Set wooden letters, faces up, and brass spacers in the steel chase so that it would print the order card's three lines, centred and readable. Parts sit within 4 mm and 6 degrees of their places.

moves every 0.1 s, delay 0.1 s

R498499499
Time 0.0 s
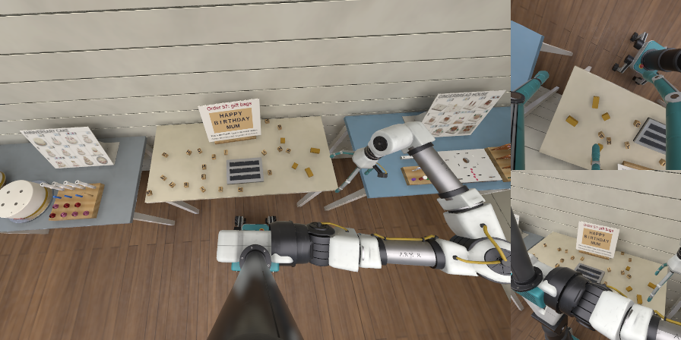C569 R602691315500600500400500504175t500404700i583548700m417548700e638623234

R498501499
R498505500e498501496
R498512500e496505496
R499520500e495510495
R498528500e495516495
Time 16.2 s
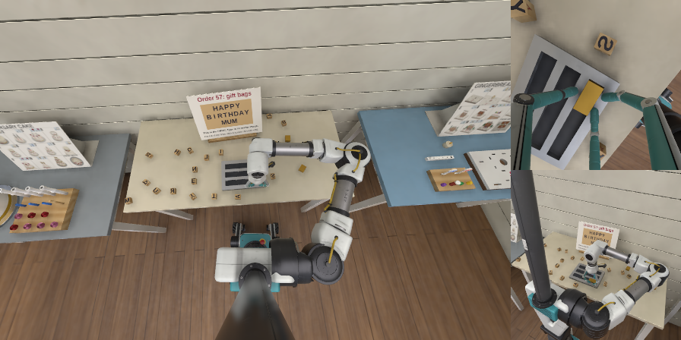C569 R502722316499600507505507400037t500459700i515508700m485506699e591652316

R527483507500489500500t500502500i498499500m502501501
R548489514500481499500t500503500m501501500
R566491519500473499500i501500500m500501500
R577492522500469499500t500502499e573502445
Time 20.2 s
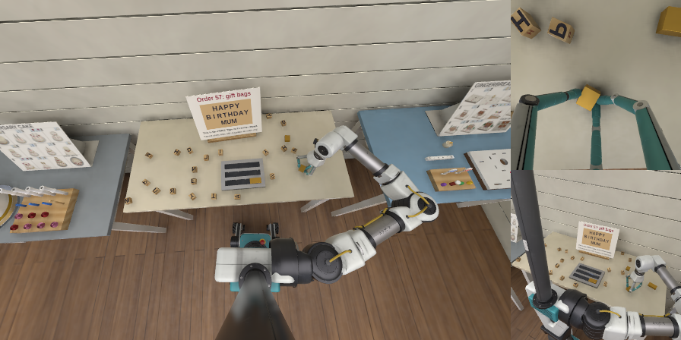C569 R569726334494600504583507445019t500466701i506504699m495504700e635657269

R499488499
R499479499
R496472499
R488471499499504500500
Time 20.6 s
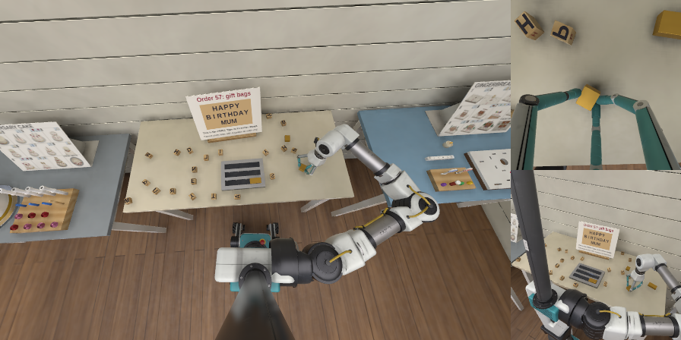C569 R569723334494600504583507445019t500465701i506503699m495504700e635656269

R475475500499509500500e490491519
R458481502498517499500e482490533
R443487502498522499500
R434491503498526499500
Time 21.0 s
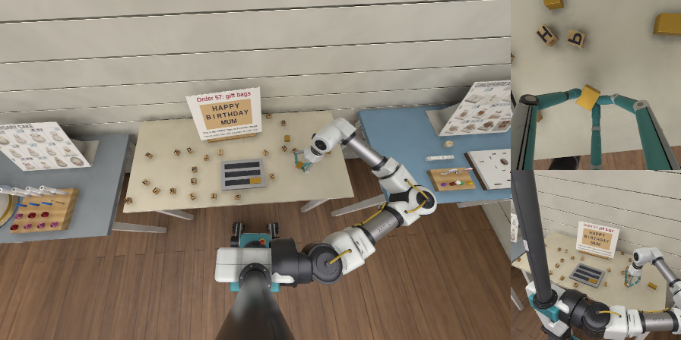C569 R560716335495600504576506436019t500465701i506503699m495504700e632653274

R430493502498528499500
R429495503498529499500
R428497503498529499500
R428499502498529499500e449496548
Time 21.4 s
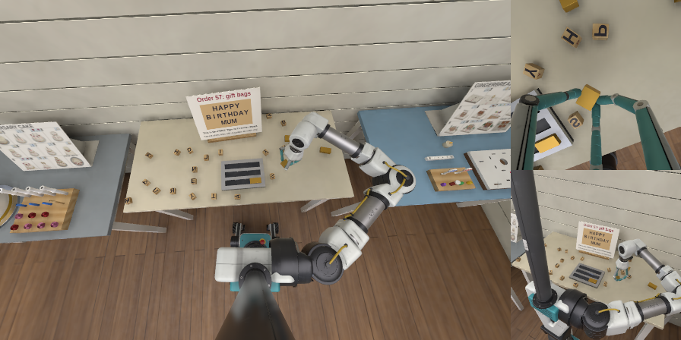C569 R540714337497600502554503416019t500465701i506503699m495504700e621652292

R429501502498528499500e447495544
R429503502499528499500
R431504502499528499500
R439504501500524500500
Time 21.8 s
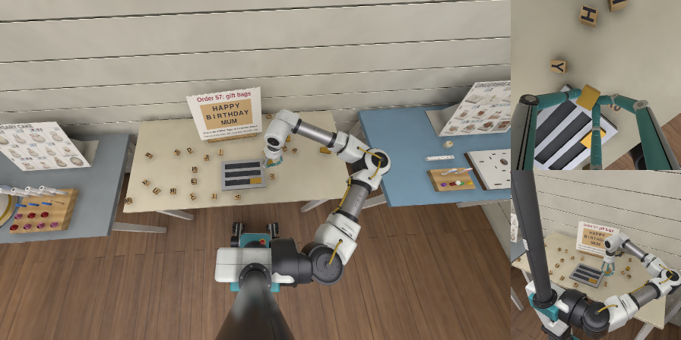C569 R515715338500600500522500402019t500465701i506503699m495504700e599650311

R452503501500520500500
R470502500
hold
R494500499
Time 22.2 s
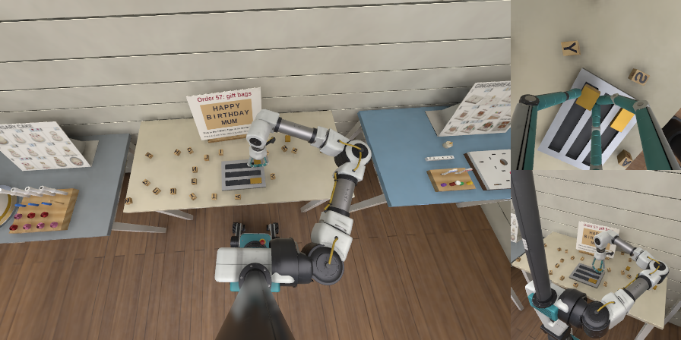C569 R504716339500600500505500400019t500465701i506503699m495504700e589650316

hold
hold
hold
R499505499500501500500
R500511499499502499500
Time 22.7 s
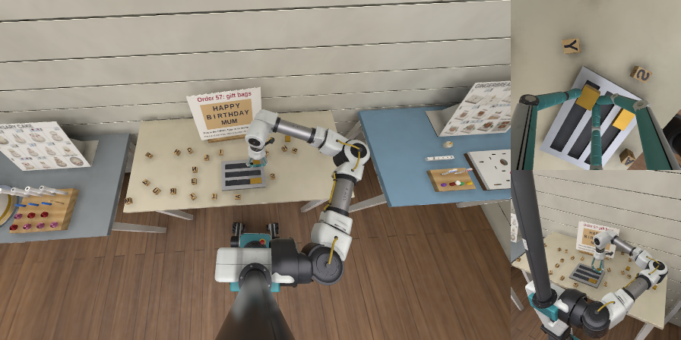C569 R503717339500600500505500400019t500465701i506503699m495504700e589650317

R500514499
R500512499
R499507500
R499503500
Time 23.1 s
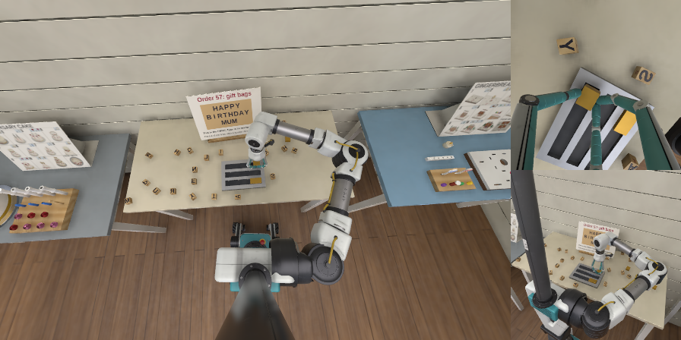C569 R503721339500600499503499400019t500465701i506503699m495504700e589652317

R498501501
R499501501
R499501500503500500500
R500502497505500501500
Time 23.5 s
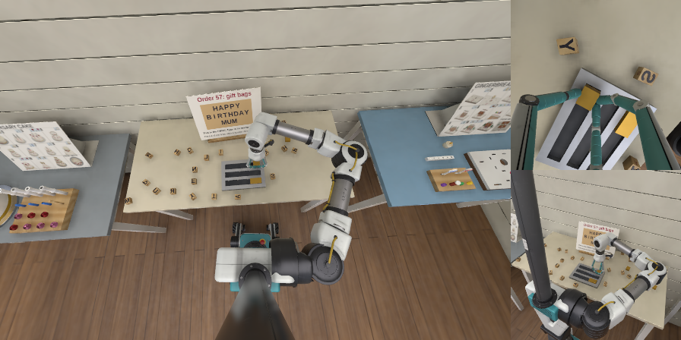C569 R503722340500600499503499400019t500465701i506503699m495504700e588653317

R501503496508500501500
R501503495508500501500
hold
hold
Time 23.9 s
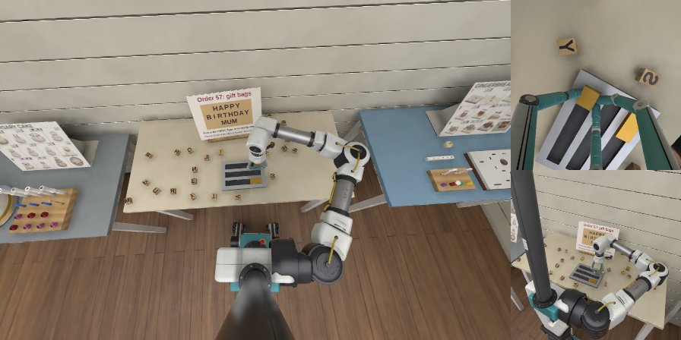C569 R504723339499600507503507400019t500465701i506503699m495503700e591653316

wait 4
R500499499
hold
hold
Rt500492500i504502499m496502499
hold
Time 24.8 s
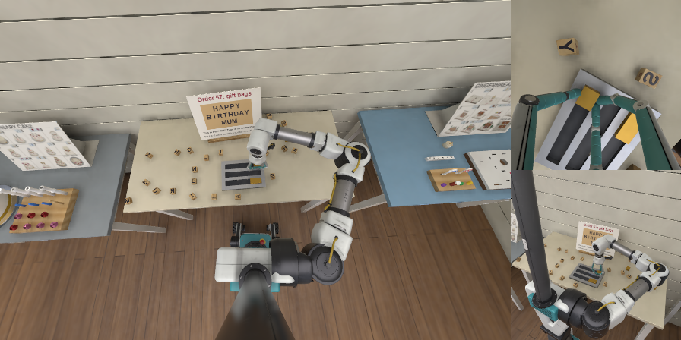C569 R504724339499600508503508400019t500465701i506503699m495503700e591653316

Rt500492500m496503499
R499499499t500495500i506504501m495504500
Rt500501499i504503501m495503501
Rt500504499
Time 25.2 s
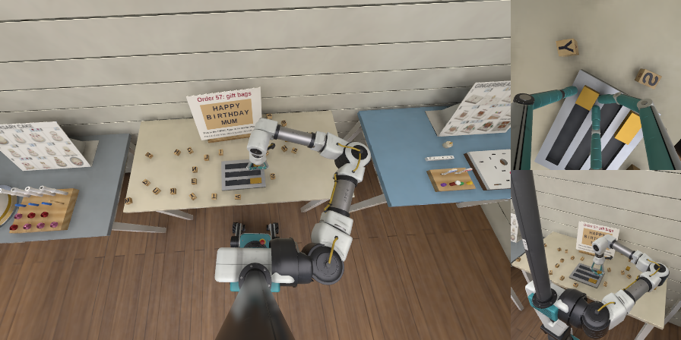C569 R504724339499600508503508400034t500456701i512506699m489507698e591653316

Rt500505499
Ri501501501m499500501
Ri500500501
R499500499
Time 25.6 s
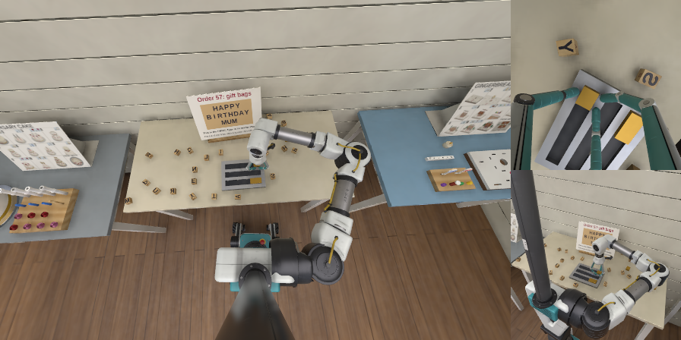C569 R504723339499600508503508400033t500461700i513507699m487508699e591653316

R499500499i500501501m498500501
hold
Ri501502500
Ri502502500m498500501
R499494499m498500500
R499483499
R502477505
R509480516500499500500t500501500i499499500
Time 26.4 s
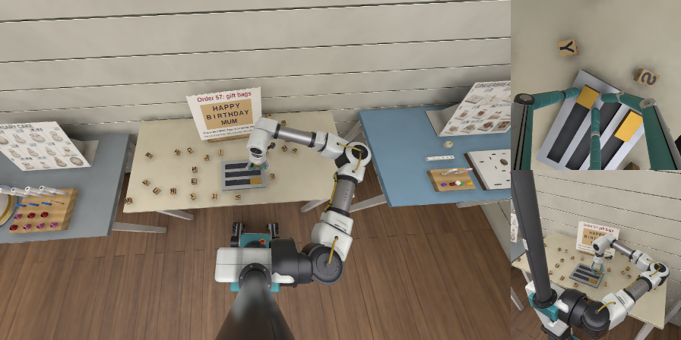C569 R504720339499600508503508400036t500461700i514509700m485508700e591651316

R519487532500497499500
R530491549500494499500
R538492562500493500500
R542492568500492500500
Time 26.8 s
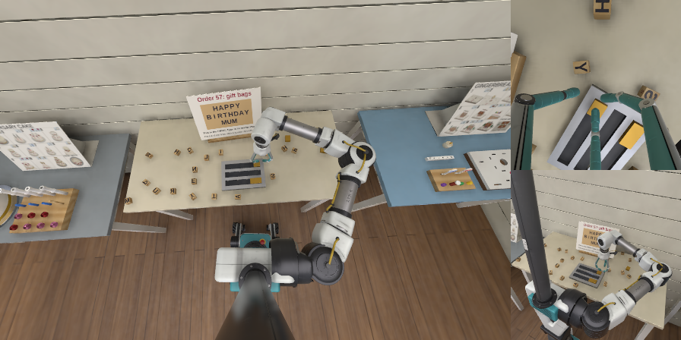C569 R511717349500600507507507400034t500462700i513508700m485508700e593650314

R544495571500492500500
R544497571501492499500
R543499571501492499500
R543501571501492499500
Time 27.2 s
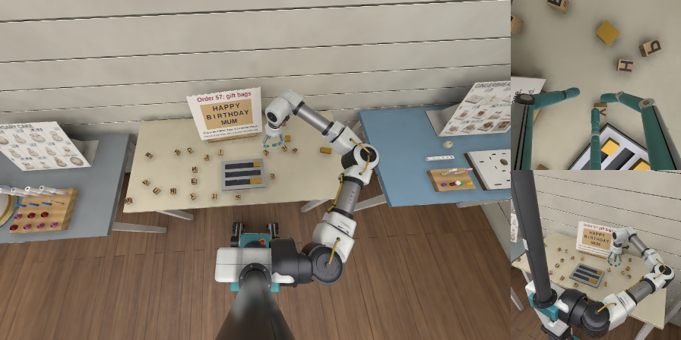C569 R527716374499600506516506402034t500462700i513508700m485508700e596650313

R543503571501492500500
R544506571501492500500
R540507565502493500500
R533506554502494499500
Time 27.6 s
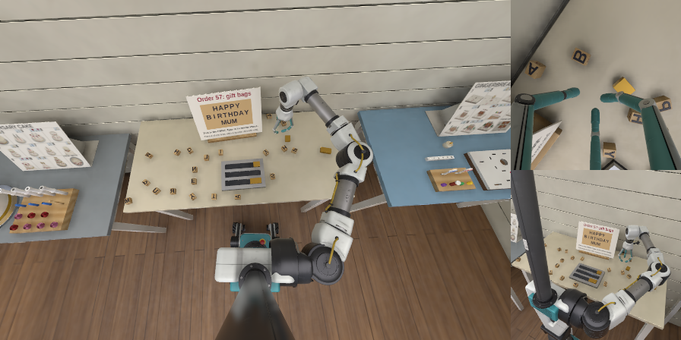C569 R541717397498600505525506403034t500462700i513508700m485508700e589651316

R523504537502495499500
R512501521
R505500508
hold
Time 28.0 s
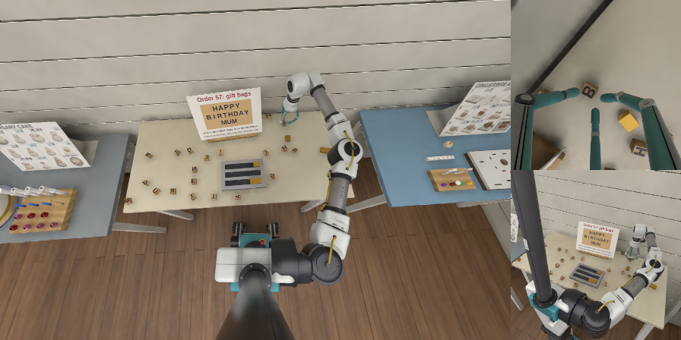C569 R547719406498600506529507405034t500462700i513508700m485508700e583651319

hold
hold
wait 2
R498498499
hold
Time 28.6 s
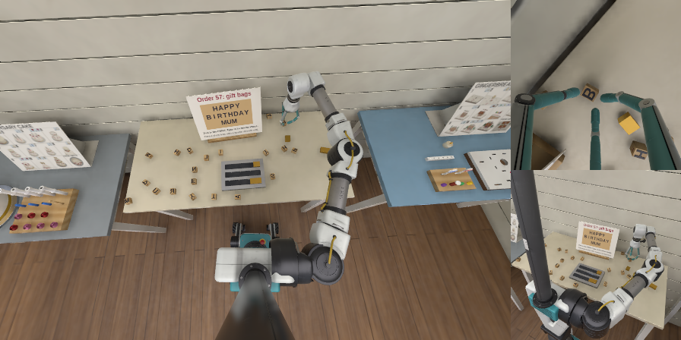C569 R548719406498600507529507405034t500462700i513508700m485508700e584651318

hold
hold
R499498498
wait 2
R500502499500499500500
R501506500
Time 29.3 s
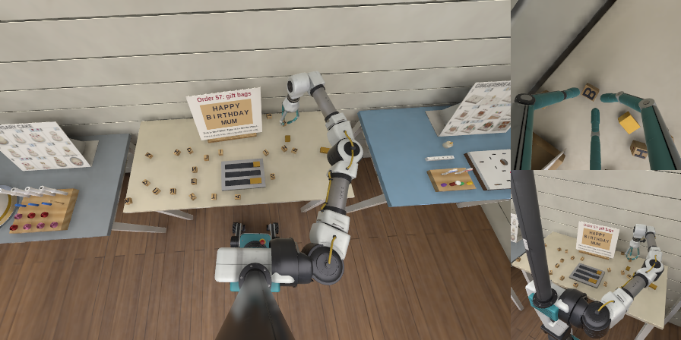C569 R547719406498600507529507405034t500462700i513508700m485508700e584651319

R501511500
R500514499500499500500
R499514499
R499512498
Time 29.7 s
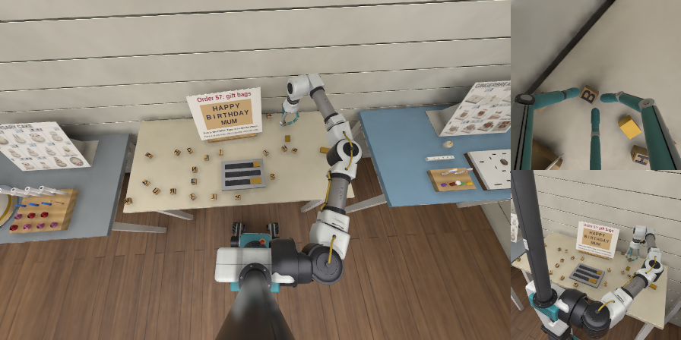C569 R548722406498600507530507405034t500462700i513508700m485508700e584653319

R499508499
hold
hold
hold
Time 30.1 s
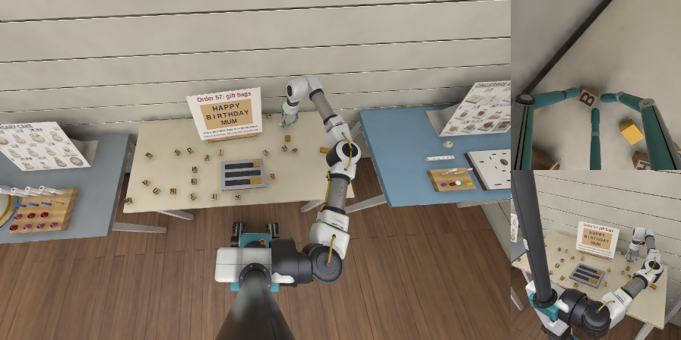C569 R548725407498600507530507405034t500462700i513508700m485508700e584654319

hold
Rt500504500i498499501m502499501
hold
Rt500504500m502500501
Rt500504500i497498500m504499500
Rt500505499i496498499m504498499
